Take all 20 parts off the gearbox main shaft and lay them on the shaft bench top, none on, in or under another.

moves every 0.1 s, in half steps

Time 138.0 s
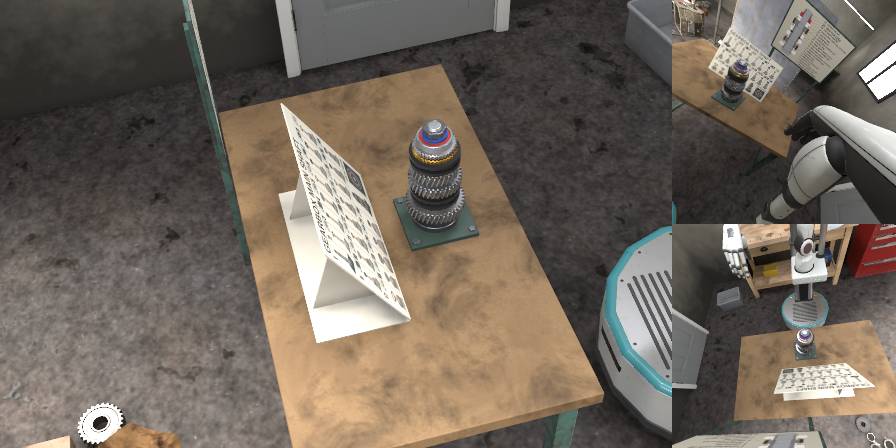C549 R608780671500600500401500484136t521485675i530648677m506649678r482650673l460647646e699718596

hold
Ri499500500m500498500
Ri497500500m500473498r500485502l500497502
Ri494500500m501437479r501441491l502469509
Ri493500499m502423446r502417458l509424494
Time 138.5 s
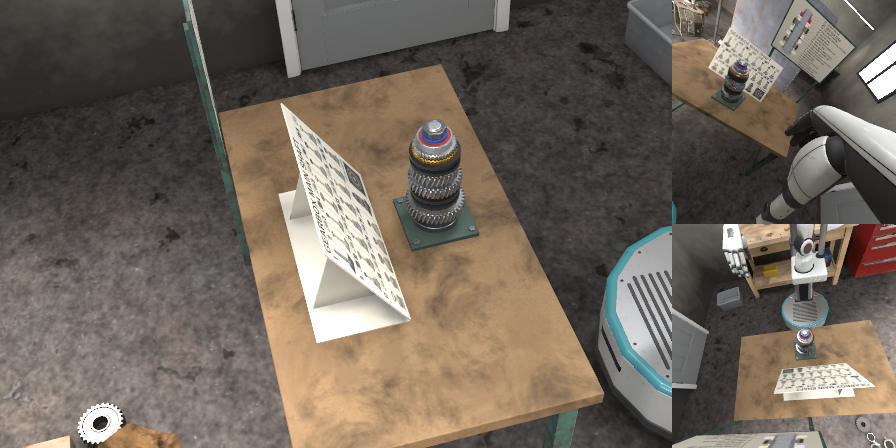C549 R608780671500600500401500484126t521485675i527648677m506616673r482625674l461638650e699718596

Rm503446439r503431425l510414454
Rm502478457r502469435l506446436
Rm501496484l501487452
Rm500499491r501500492l499502479
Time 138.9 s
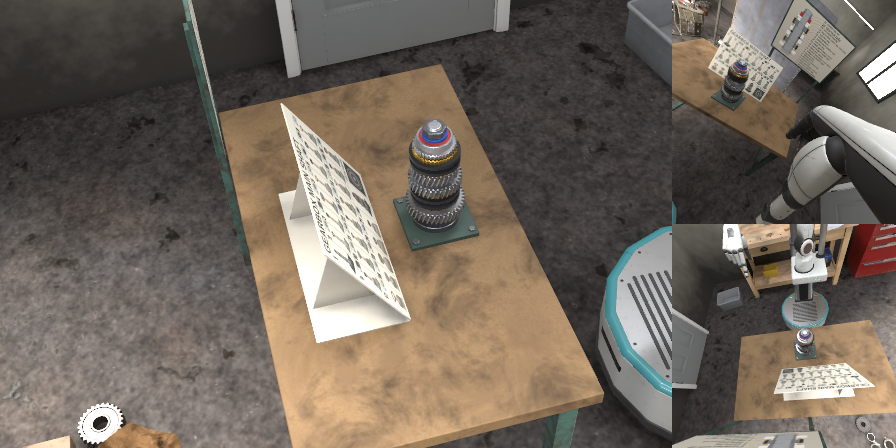C549 R608780671500600500401500484097t521484675i522643678m509562612r485557597l469554593e699718596

Ri500501500r501500497l501502491
R491500489t500506501i500496500
R476502475500504500500t500511501i500490500
R459504455500506500500t500513501i500488500
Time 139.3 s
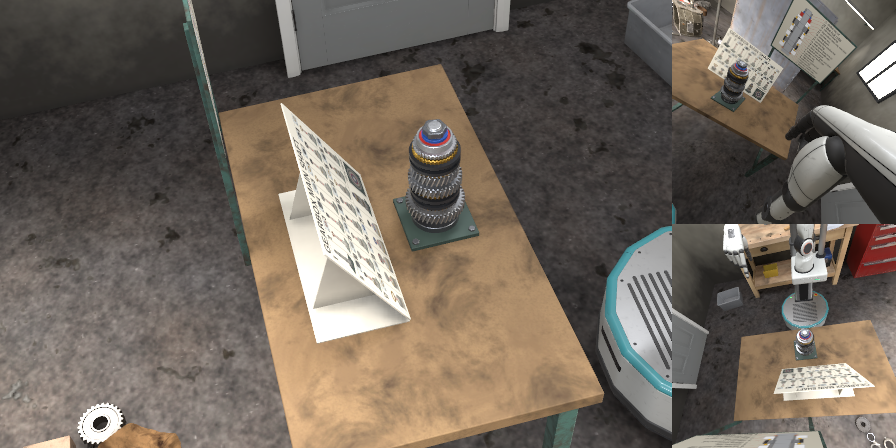C549 R607780669500600500401500485092t521488676i522640678m508562606r486557594l470556585e699718596

R442506436500510500500t500513500i500489499
R431508425501512502500t500512500i500488500
R428510424501512502500t500512500i500488500
R427508423501514502500t500513500i500487500
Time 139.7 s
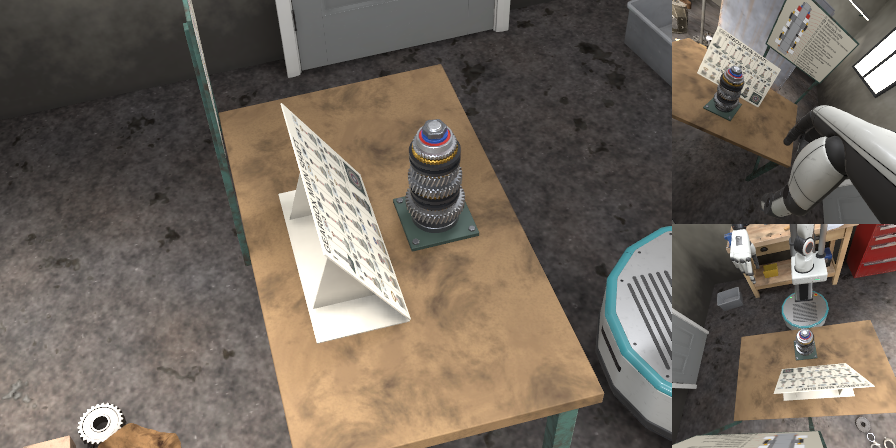C549 R592782653501600500400501494064t522507677i522622678m508562606r486557594l470556585e702718594

R428508424501516502500t500512500i500488500
R428508424502516504500t500511500i500490500
R425508423500518504500t500510500i500495500
R427508423499518503500t500499500i500499500m500500499
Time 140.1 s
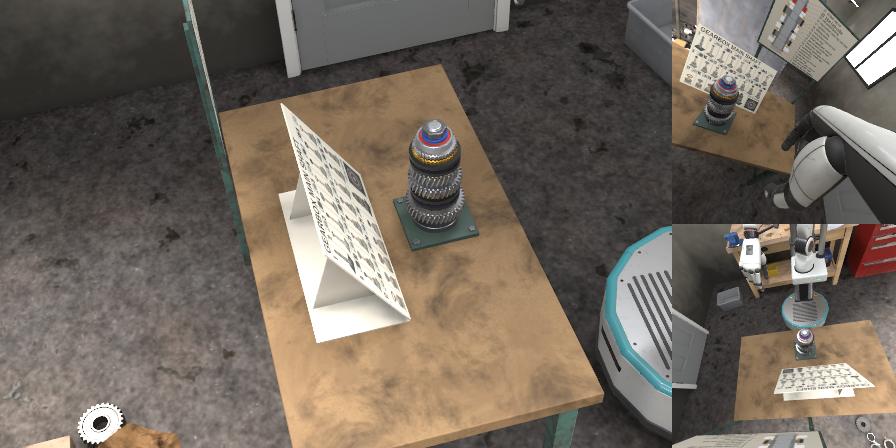C549 R576784637501600500400501507043t522521677i522609678m508562606r486557594l470556585e701718596

R428508424499518503500t500510499i500488498m500500497r500500498l500500498
R428508424502518504500t499501500i499498500m500500499r499500500l500499500
R425506421502518504500t500501500m500500501l500500501
R425508423499518503500t500500501r500500501
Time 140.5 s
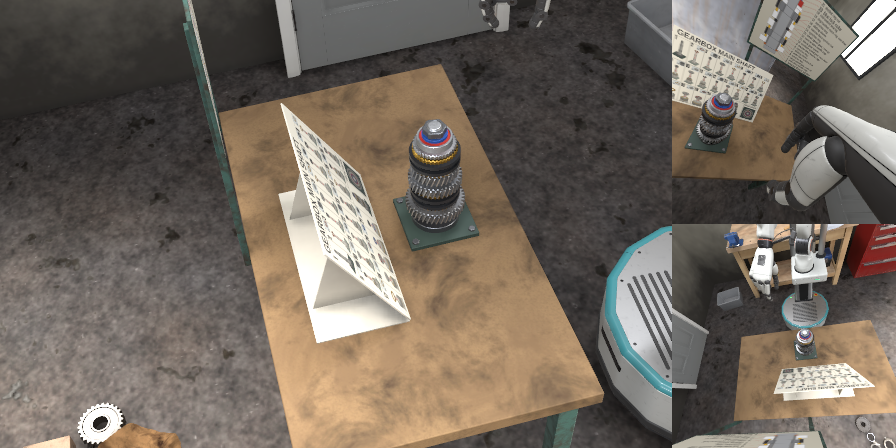C549 R560786620501600500402501520038t521524676i521605678m509562605r486557593l470555584e694718598

R426510425499518503500t500501500i500502500
R428510424501518502500
R428508424501518502500
R428508424499516503500
